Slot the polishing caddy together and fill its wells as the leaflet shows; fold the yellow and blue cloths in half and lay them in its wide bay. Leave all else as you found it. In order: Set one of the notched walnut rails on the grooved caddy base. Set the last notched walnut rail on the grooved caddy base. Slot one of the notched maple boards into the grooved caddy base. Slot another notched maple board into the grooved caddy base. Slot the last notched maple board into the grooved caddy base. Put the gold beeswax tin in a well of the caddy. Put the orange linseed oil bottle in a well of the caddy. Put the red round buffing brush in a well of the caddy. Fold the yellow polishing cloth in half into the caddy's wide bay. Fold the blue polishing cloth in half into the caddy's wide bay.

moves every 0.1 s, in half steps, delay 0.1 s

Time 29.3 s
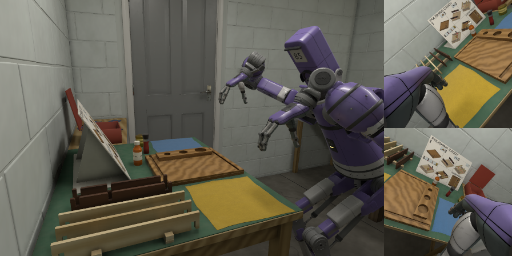C514 R553535538500600500401500490096t515488623i521606624m504606625r487607622e593512611 L569556429500600500600500510096t515512623i521394624m504394625r488393622e644551396

hold
R500494500e493506497 L500494500
R503478501e485510491 L500478500e493490504
R503462501e481504486 L500462500e490480507
R500454500e483492485 L500454500e488474508
R499454498e489486486 L500454500e490470507
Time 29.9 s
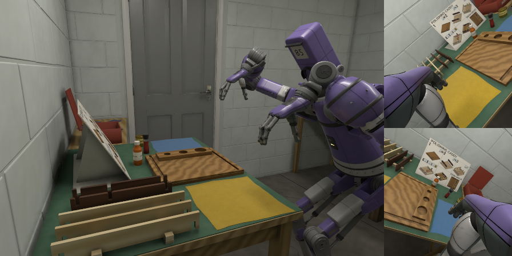C514 R553529538500600500401500490096t515488623i521606624m504606625r487607622e591513609 L569550429500600500599500510096t515512623i521394624m504394625r488393622e642549397

R499464498e490486488 L500462500e494472506
R497480499e492494491 L500478500e499482506
Re495502496 L498494501e499494503
hold
hold
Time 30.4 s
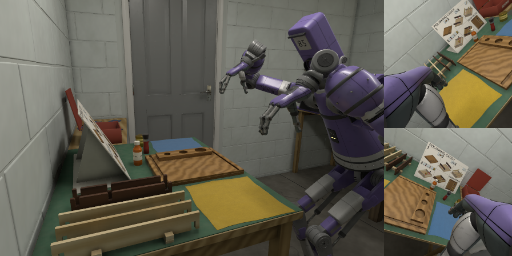C514 R553523538500600500401500490096t515488623i521606624m504606625r487607622e588511606 L569543429500600500600500510096t515512623i521394624m504394625r488393622e641543398

hold
hold
hold
R502502496496500498500
R505506490491500494500
R511510481484502489500e503500505
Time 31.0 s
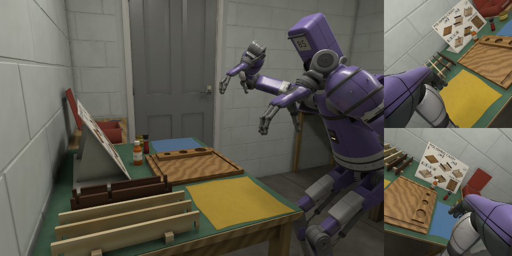C514 R553523537501600498401501490096t515488623i521606624m504606625r487607622e588511606 L569543429500600500599500510096t515512623i521394624m504394625r488393622e641543398

R516514473476504485500e510496515
R523516466469506477500e512496518
R531514459463508472500e512498518
R538512452454512463500e512502518
R543504448448518453500e515502524
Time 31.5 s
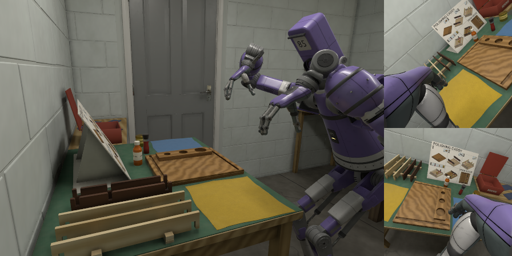C514 R561527526523592467403521493096t515488623i521606624m504606625r487607622e591511610 L569543429500600500599500510096t515512623i521394624m504394625r488393622e641543398

R546494446441526443500e520498527
R545480445438532433500e521500529
R538464449437538424500e519504526
R527446457434546412500e524502530
R507432467433552403500e528500532
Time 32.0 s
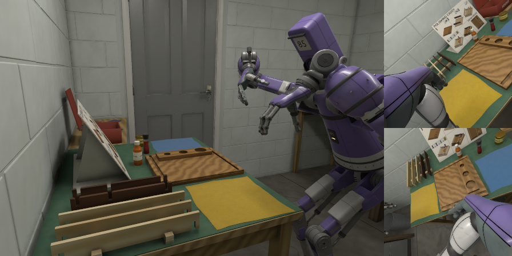C514 R572520511546542421427568494096t515488623i521606624m504606625r487607622e594511615 L569543429500600500599500510096t515512623i521394624m504394625r488393622e641543398

R484422482430556393500e529506534
R457416499428560382500e531506533
R428422521430562374500e531508533
R402434544429564368500e533508533
R384458568426562367500e532512532
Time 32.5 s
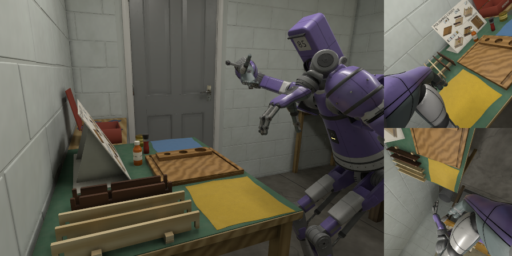C514 R560496510489457410510589456096t515488623i521606624m504606625r487607622e602512624 L569543429500600500599500510096t515512623i521394624m504394625r488393622e640543398

R375488590424560368500e534510530
R372518611423562366500e533514529
R381548625421562370500
R400576629419560379500
R423596631422560386500e530512521
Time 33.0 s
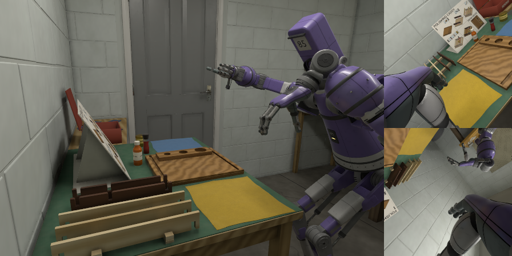C514 R522503543403493477523490403096t515488623i521606624m504606625r487607622e612515633 L569543429500600500599500510096t515512623i521394624m504394625r488393622e641543398

R445614628423562392500e529512519
R471624617429560401500e528510518
R494620604434558412500e527510516
R511616591440556422500e523514514
R523604573449552433500e518510510
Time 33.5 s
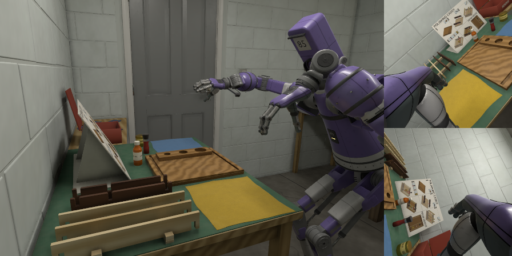C514 R516534572424565505450447432096t515488623i521606624m504606625r487607622e618518637 L569543429500600500599500510096t515512623i521394624m504394625r488393622e641543398

R530594561456548440500e518508510
R532574546466540451500e514506507
R530562535474532460500e510506505
R525544524482524471500e507504503
R517530515488516482500
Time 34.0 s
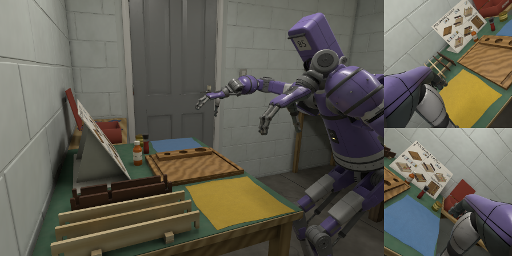C514 R525556585463593499410464475096t515488623i521606624m504606625r487607622e623520639 L569543429500600500599500510096t515512623i521394624m504394625r488393622e641543398

R509512506495508492500
R504504502
hold
hold
hold
B502500500
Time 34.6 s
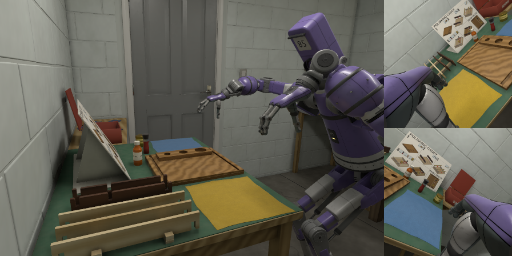C514 R527559587469595497407469481096t515488623i521606624m504606625r487607622e624521640 L569543429500600500599500510096t515512623i521394624m504394625r488393622e641543398

B509502501
B519504503
B530505504
B540507506
B549509507
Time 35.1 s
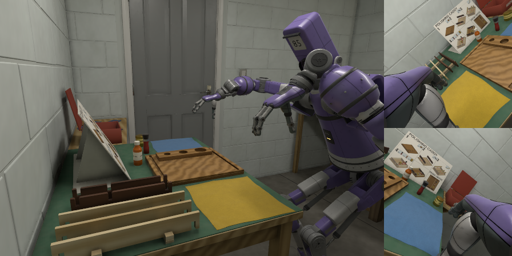C514 R518559583469595497407469481096t515488623i521606624m504606625r487607622e616521637 L561543426499600500599501511096t515512623i521394624m504394625r488393622e635543396

B555510508
B561511508
B565512509
B568512509
R499500498 B568512510
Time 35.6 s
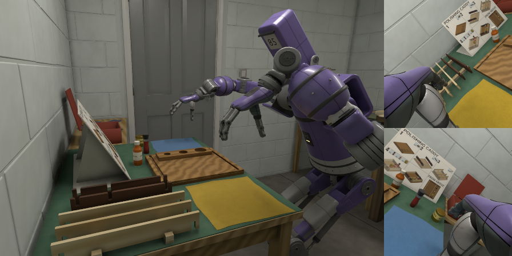C514 R482559567469595496408469477096t515488623i521606624m504606625r487607622e576521624 L531543412500600500599500514096t515512623i521394624m504394625r488393622e603543384

B567512510
B562512509
L504498500 B558511508
B552509507
B543508506
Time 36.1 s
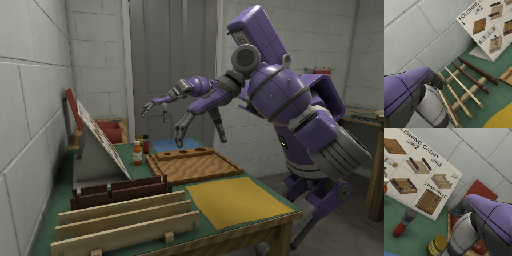C514 R451559552469595495408469475096t515488623i521606624m504606625r487607622e547521613 L504543398500600500599500517096t515512623i521394624m504394625r488393622e580543374

B533506505
B524504503
B513502502
hold
hold
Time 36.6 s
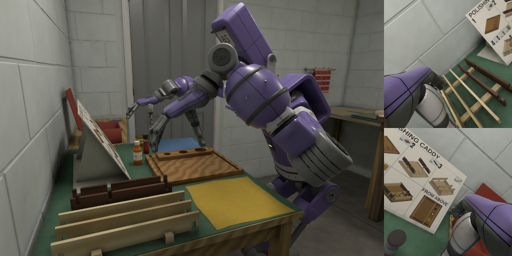C514 R437559545470595494409469473096t515488623i521606624m504606625r487607622e529521607 L492543392500600500598500519096t515512623i521394624m504394625r488393622e567543368

hold
hold
hold
hold
hold
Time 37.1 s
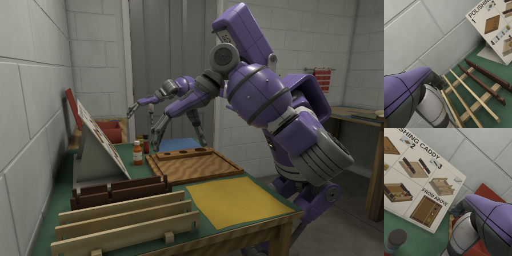C514 R437559545469595494409469473096t515488623i521606624m504606625r487607622e529521607 L493543392500600500598500519096t515512623i521394624m504394625r488393622e567543368

hold
Li501500500r500507501
Li502500500m501500500r500533498
Li502500500m502500500r501561474
Lr502555453
Lr500530451
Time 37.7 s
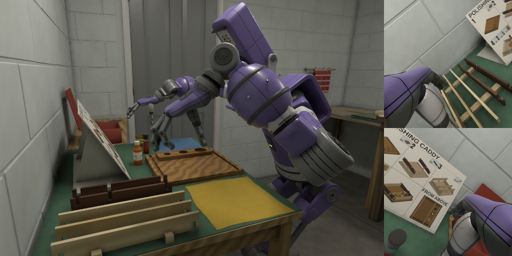C514 R437559545469595494409469473096t515488623i521606624m504606625r487607622e529521607 L493543392500600500598500519096t515512623i523394624m505394625r490444608e567543368

Lr501507473
Lr501501491
Lr501500495
hold
Ri501500500r500493501
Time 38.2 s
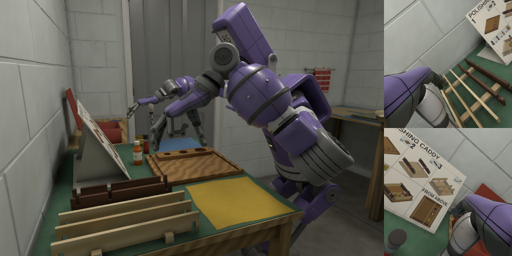C514 R437559545469595494409469473096t515488623i521606624m504606625r487607622e529521607 L493543392500600500598500519096t515512623i523394624m506394625r490460567e567543368

Ri502500500m501500500r500467498 Lr500500499
Rm502500500r502439474
Ri502500500r502445453
Rr504471450
Rr502493473
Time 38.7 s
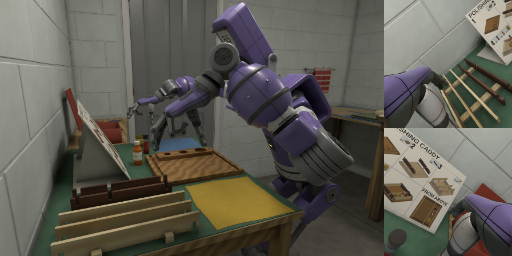C514 R437559545469595494409469473096t515488623i524605624m506606625r490542587e529521607 L493543392500600500598500519096t515512623i523394624m506394625r490460566e567543368

hold
Rr500500495
L497502502500504500500t500495501i501508501m500505500
L490506507500510500500t500490501i501514501m500511500
L480512513498518501500t500489501i500514501m500512500
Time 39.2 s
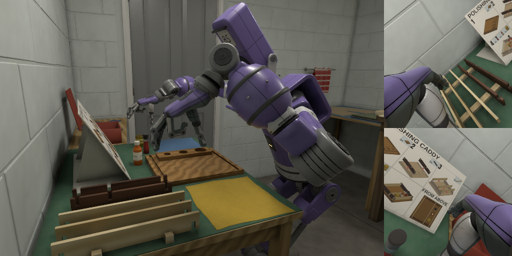C514 R437559545469595494409469473096t515488623i524605624m506606625r490540566e529521607 L492544393500600500599500515091t515507624i524403626m506399625r490460566e566543368

L470516520498526501500t500487500i500512500m500512500
L463520524498532501500t500488500i500511500m500512500
L461522528498536501500t500488500i500511500m500512500
L459522529498536501500t500487500i500511500m500512500
L458522527498536501500t500488500i500512500m500512500
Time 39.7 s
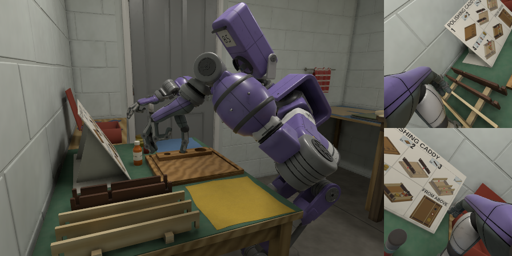C514 R437559545469595494409469473096t515488623i524605624m506606625r490540566e529521607 L484548398499600499599501489057t515490624i524420626m506417625r490460566e561547370

L458522527497538502500t500490500i500507500m500512500
L458522527497538502500t500491500i500506500m500505500
L458522527498536501500t500498500i500504500m500505500
L458524527499538503500t500497500
L458522527499538503500t500499500m500502500
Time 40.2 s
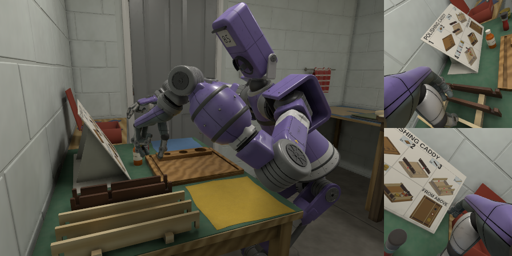C514 R437559545469595494409469473096t515488623i524605624m506606625r490540566e529521607 L472554406497600497590501456032t515478624i524431626m506429625r490460566e550551375

L461522528498536501500t500492499i499504499m500504499r500500498
L459522529497536502500t500499500i500500499m501500500r499500500
L458522527497536502500t500499500i500499500m501500500r500500501
L460522526498536501500r500500501
L460522526498538501500
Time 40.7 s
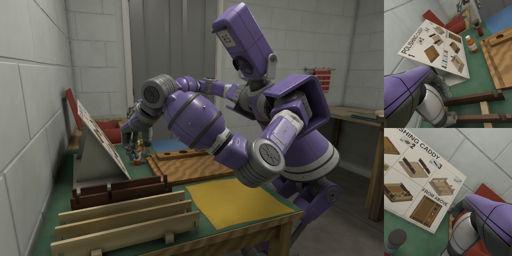C514 R437559545469595494409469473096t515488623i524605624m506606625r490540566e529521607 L460561414495600497568501426028t515474624i524432625m507431625r490460566e537552384

L458524527497538502500
L458524527497536502500
L461528525498534501500
L466542522498530501500
L475550516499522503500
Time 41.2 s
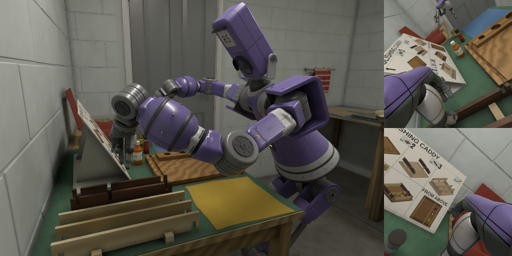C514 R437559545469595494409469473096t515488623i524605624m506606625r490540566e529521607 L450567420493600497543500410028t515474624i524432625m507431625r490460566e527550393

L488546508499512503500
L497534502
hold
L500504500
hold
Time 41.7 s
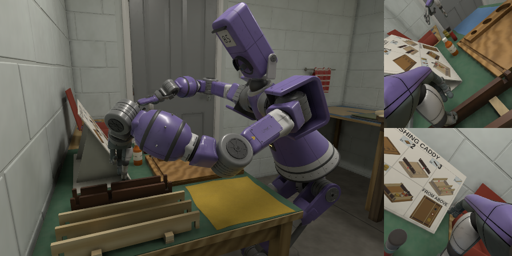C514 R437559545469595494409469473096t515488623i524605624m506606625r490540566e529521607 L448576421492600497535500406028t515474624i524432625m507431625r490460566e525553396

hold
L499518498t500495500i500505500m500505500
L498534497
L498542497t500495500i500505500m500505500
L499538498t500496500i500505500m500505500
L500524500t500496500i500505500m500505500
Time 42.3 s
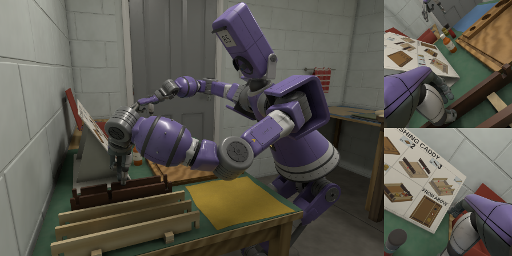C514 R437559545469595494409469473096t515488623i524605624m506606625r490540566e529521607 L447583421492600497535500406017t515469624i524437626m507437625r490460566e526556397

Lt500496500i500506500m500505500
Lt500496500i500506500m500505500
Lt500496500i500506500m500505500
Lt499500500i500503500m500505500
Lt500498499m499501499
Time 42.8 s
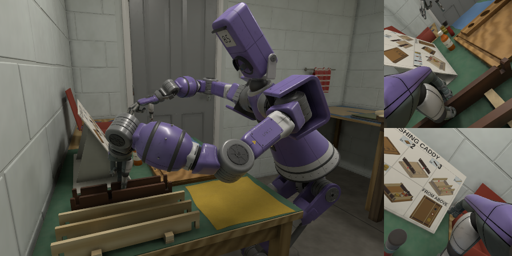C514 R437559545469595494409469473096t515488623i524605624m506606625r490540566e529521607 L447585421492600497535500406006t515466625i524444626m507444626r490460566e527557397

Lt501485495i498507497m499505497r500500498
Lt503472488i497513494m499511494r500500497
Lt504465483i496518492m499515492r500500497
Lm499515491r500500497
Li495518492r500500497
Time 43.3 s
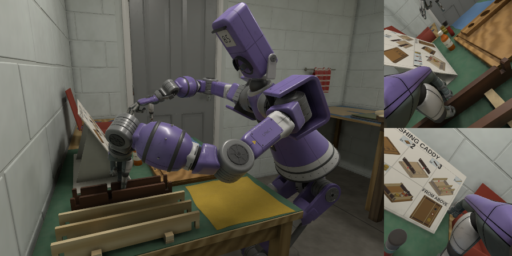C514 R437559545469595494409469473096t515488623i524605624m506606625r490540566e529521607 L447585421492600497535500407003t516463624i526446626m508445625r490460563e527557397

Lm496515492r500500497
Lr500504501
Lr500503502
Lm497514492r500503502
Li491517492r500503503
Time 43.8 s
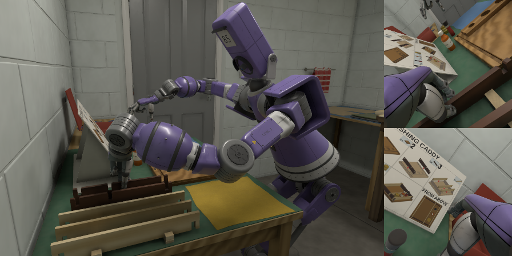C514 R437559545469595494409469473096t515488623i524605624m506606625r490540566e529521607 L447585421492600497536500407003t517464624i529447625m507446625r490463562e527557397

hold
Lr501503503
hold
hold
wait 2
L500478500
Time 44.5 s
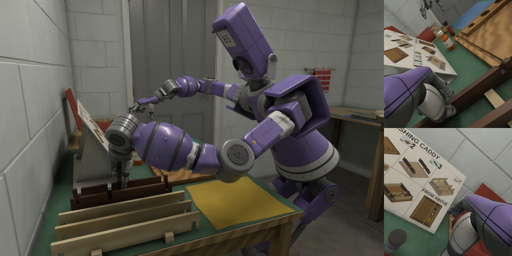C514 R437559545469595494409469473096t515488623i524605624m506606625r490540566e529521607 L447585421492600497536500407003t516464624i528446626m505446625r491467566e527557397

L500456500
L507432503500504500500
L516420506501510497500
L532422513503520493500
L548434519503530491500
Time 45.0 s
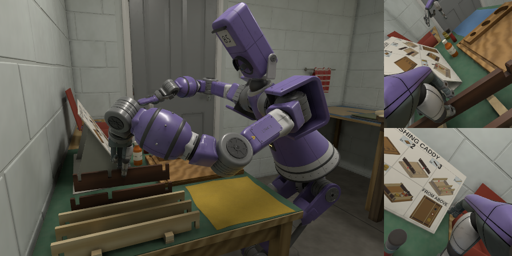C514 R437559545469595494409469473096t515488623i524605624m506606625r490540566e529521607 L449572421492600497533500406003t515464624i527447625m505445625r491467566e525551396

L556458521505536490500e500478493
L556474521507538488500e506478487
L559482521507538488500e510480482
L560486523507538488500e510480482
L560488523507538488500e508478483
